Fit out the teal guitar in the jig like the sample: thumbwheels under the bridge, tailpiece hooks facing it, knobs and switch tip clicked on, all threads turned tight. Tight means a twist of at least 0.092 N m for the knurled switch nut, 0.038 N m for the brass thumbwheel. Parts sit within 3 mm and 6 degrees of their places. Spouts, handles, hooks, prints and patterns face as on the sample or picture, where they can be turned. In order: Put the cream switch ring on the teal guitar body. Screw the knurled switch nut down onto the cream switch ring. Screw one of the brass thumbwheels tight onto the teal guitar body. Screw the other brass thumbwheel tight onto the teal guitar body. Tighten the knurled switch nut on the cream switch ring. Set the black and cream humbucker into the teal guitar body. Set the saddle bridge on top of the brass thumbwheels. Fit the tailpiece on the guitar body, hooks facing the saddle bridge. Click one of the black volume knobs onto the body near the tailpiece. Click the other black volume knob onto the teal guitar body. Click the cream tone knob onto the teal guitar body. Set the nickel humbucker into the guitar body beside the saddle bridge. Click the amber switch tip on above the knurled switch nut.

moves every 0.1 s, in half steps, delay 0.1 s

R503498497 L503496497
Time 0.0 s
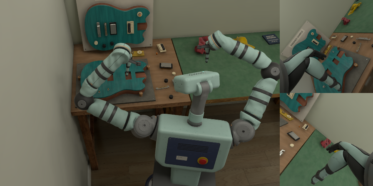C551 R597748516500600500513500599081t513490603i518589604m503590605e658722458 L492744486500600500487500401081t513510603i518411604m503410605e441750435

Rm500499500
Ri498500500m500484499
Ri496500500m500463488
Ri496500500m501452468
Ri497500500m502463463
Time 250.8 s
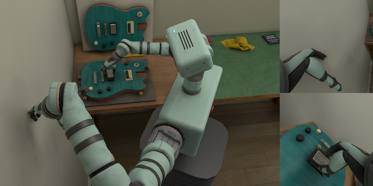C551 R462791522501600500401501486031t511517604i517560605m504562605e557745521 L437675356500600500592500461081t513510603i518411604m504410605e498660291

R506498500500508503500
R506502500
R504506499
R501506499
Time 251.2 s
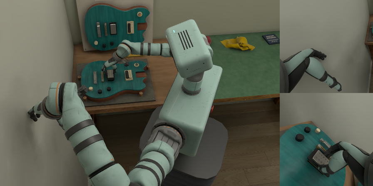C551 R463792522499600500401499489031t512517604i517560605m504562605e559746521 L437675356500600500592500461081t513510603i518411604m504410605e498660291

R500506500
R501506499
R503506500
R503508500
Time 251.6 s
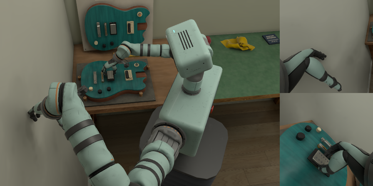C551 R463794522499600500401499489031t512517604i517560605m504562606e558747520 L437675356500600500592500461081t513510603i518411604m504410605e498660291

R503506500
R504506499
R503506500
R503504500
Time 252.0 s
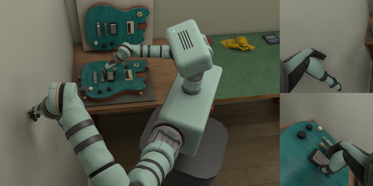C551 R463796522499600500401499489031t512518604i517560605m504562606e558748519 L437675356500600500592500461081t513510603i518411604m504410605e498660291

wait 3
Rt501512497i500492498m500495498
R503498500t500501500i500501500m500500501
R503496500t500499500m500501500
R503492500t500498500i500502500m500502500
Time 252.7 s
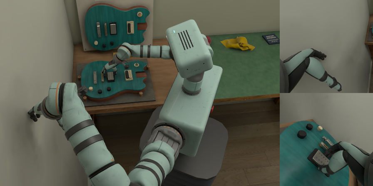C551 R463796522499600500401499489033t512516604i518561605m504562606e558748519 L437675356500600500592500461081t513510603i518411604m504410605e498660291

R503476500t500498500i500502500m500503500
R503456500t500497500i500502500m500503500
R508438503500502500500t501496500i500504500m500503500
R517430511500506500500t501497500
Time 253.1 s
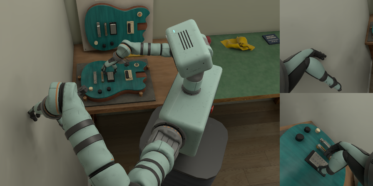C551 R463790522499600500401499489038t512514604i518563605m504565606e559746521 L437675356500600500592500461081t513510603i518411604m504410605e498660291

R542452534500508500500t501499500m500501500
R568480556500508500500
R579492568500510500500
R584498569500510500500
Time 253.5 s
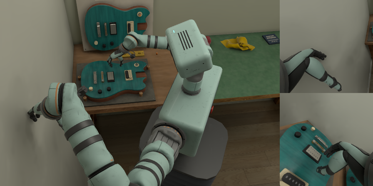C551 R474782531499600500400499495042t512512604i518566605m504567606e568740525 L437675356500600500592500461081t513510603i518411604m504410605e498660291

R582498568500510500500
R581498566500510500500
R581498566500510497500
R581498566500510497500
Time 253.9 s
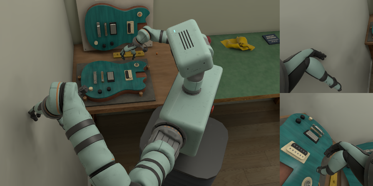C551 R492782547499600500400499503042t512512604i518566605m504567606e583736525 L437675356500600500592500461081t513510603i518411604m504410605e498660291

R581498566500510500500
R579498568500510500500
R579498568501510499500
R581496566501510499500
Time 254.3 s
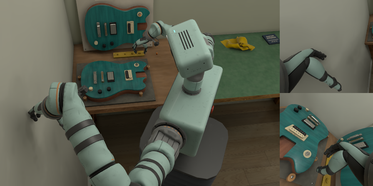C551 R510782562499600500401499511042t512512604i518566605m504567606e594732524 L437675356500600500592500461081t513510603i518411604m504410605e498660291

R581496566501510499500
R579500565501510499500
R578506566500510497500e508504494
R569516566499510499500e494510497
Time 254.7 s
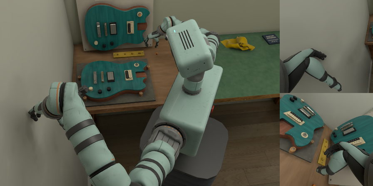C551 R528782577500600500402500518042t512512604i518566605m504567606e601729523 L437675356500600500592500461081t513510603i518411604m504410605e498660291

R548546559500508500500
R526572548
R507576533
R497562520
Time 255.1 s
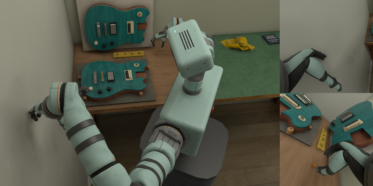C551 R538794589499600499403499523042t512512604i518566605m504567606e595734523 L438675356500600500592500461081t513510603i518411604m504410605e498660291

R496534510
hold
R500498497
R500496497501500499500
